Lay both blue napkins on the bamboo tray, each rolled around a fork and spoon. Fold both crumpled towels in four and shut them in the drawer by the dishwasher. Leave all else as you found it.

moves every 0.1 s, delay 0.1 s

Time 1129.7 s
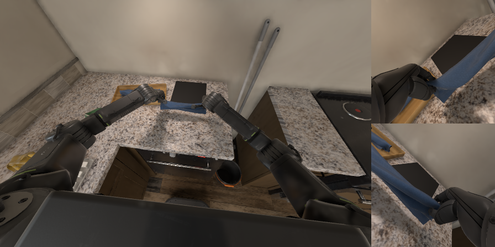C555 R523632371500599513506487599000t516544599i521551606m503548605r490542602l477545592e573598285 L462632382502599512483512402000t512455600i520449606m502448607r489458602l477456591e407587296 E506554

B504504505
B504504505
B504504505
B504504504
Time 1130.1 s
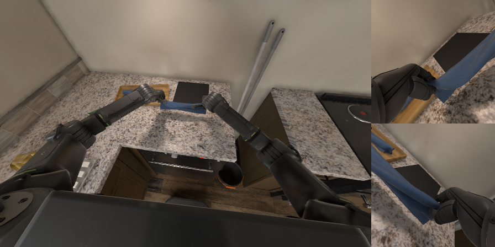C555 R523632371500599513506487599000t516544599i521551606m503548605r490542602l477545592e573598285 L462632382502599512483512402000t511455600i520449606m502448607r489458602l477456591e407587296 E506554

B504504504
B504504504
B504504505
B504504505
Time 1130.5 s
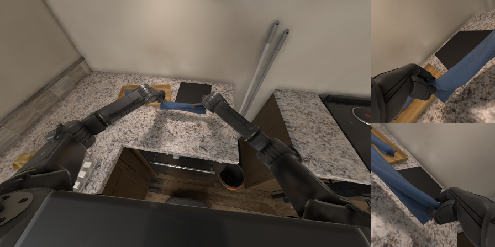C555 R523632371500599513506487599000t516544599i521551606m503548605r490542602l477545592e573598285 L462632382502599512483512402000t511455600i520449606m502448607r489458602l477456591e407587296 E506554

B503504504
B503503504
B503503504
R501499498 B503503504
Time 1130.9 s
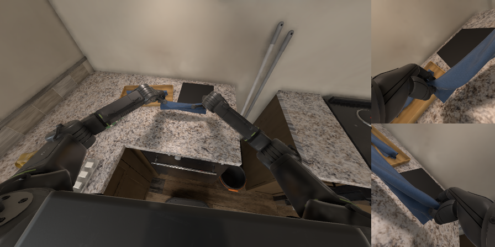C555 R523632371500599513506487599000t516544599i521551606m503548605r490542602l477545592e573598285 L462632382502599512483512402000t511455600i520449606m502448607r489458602l477456591e407587296 E506554

B503503503
B503503503
B502503503
B502502502
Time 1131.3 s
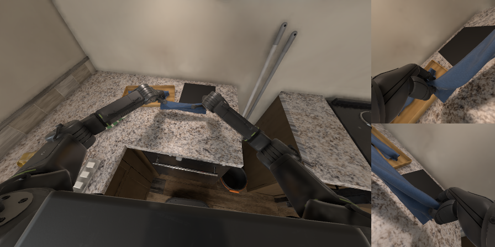C555 R523632371500599513506487599000t516544599i521551606m503548605r490542602l477545592e573598285 L462632382502599512483512402000t511455600i520449606m502448607r489458602l477456591e407587296 E506554

B502502502
hold
B501501502
B501501502
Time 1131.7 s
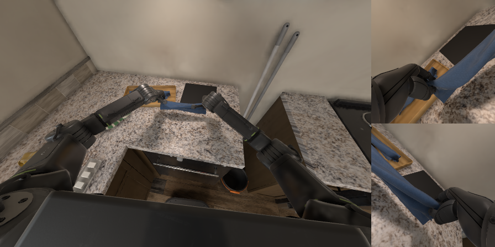C555 R523632371500599513506487599000t516544599i521551606m503548605r490542602l477545592e572598285 L462632382502599512483512402000t511455600i520449606m502448607r489458602l477456591e407587296 E506554

hold
B501501500
hold
hold
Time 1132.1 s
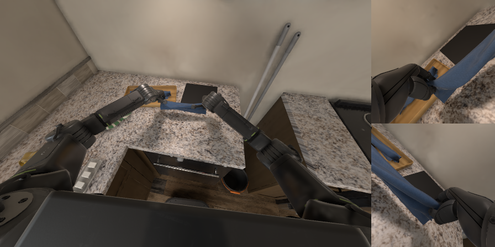C555 R523632371500599513506487599000t516544599i521551606m503548605r490542602l477545592e572598285 L462632382502599512483512402000t511455600i520449606m502448607r489458602l477456591e407587296 E506554

B500500501
hold
B501501501
B501501501
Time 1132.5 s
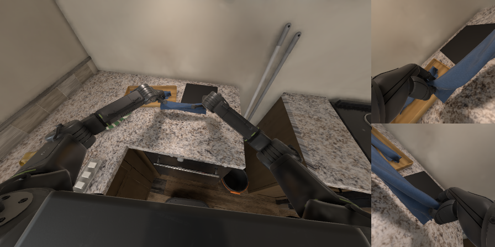C555 R523632371500599513506487599000t516544599i521551606m503548605r490542602l477545592e572598285 L462632382502599512483512402000t511455600i520449606m502448607r489458602l477456591e407587296 E506554

B502501502
B502502502
B502502502
B502502502
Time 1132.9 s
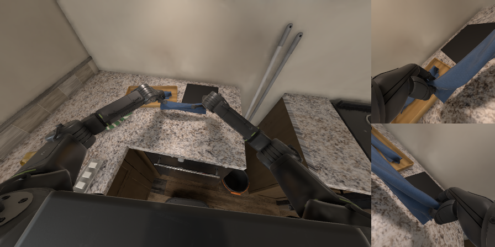C555 R523632371500599513506487599000t516544599i521551606m503548605r490542602l477545592e572598285 L462632382502599512483512402000t511455600i520449606m502448607r489458602l477456591e407587296 E506554

B502502503
B502503503
B503503503
B503503504
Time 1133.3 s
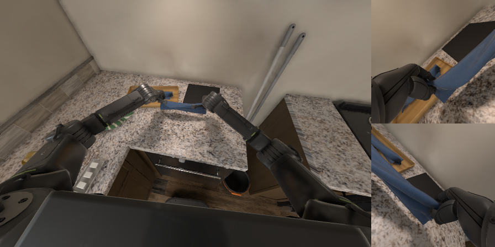C555 R523632371500599513506487599000t516544599i521551606m503548605r490542602l477545592e572598285 L462632382502599512483512402000t511455600i520449606m502448607r489458602l477456591e407587296 E506554

B503503504
B503504504
B504504504
B504504504
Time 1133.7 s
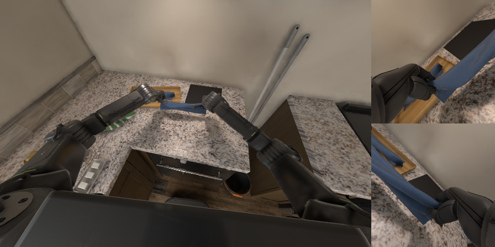C555 R523632371500599513506487599000t516544599i521551606m503548605r490542602l477545592e572598285 L462632382502599512483512402000t511455600i520449606m502448607r489458602l477456591e407587296 E506554

B504503504
B504504504
B504504505
B504504505
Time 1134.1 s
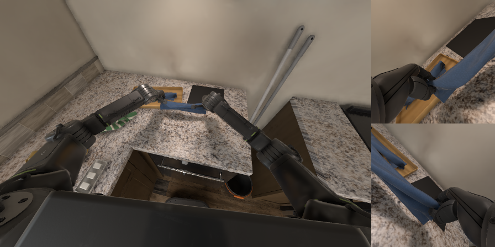C555 R523632371500599513506487599000t516544599i521551606m503548605r490542602l477545592e572598285 L462632382502599512483512402000t511455600i520449606m502448607r489458602l477456591e407587296 E506554

B504504505
B504504505
B504504505
B504504505
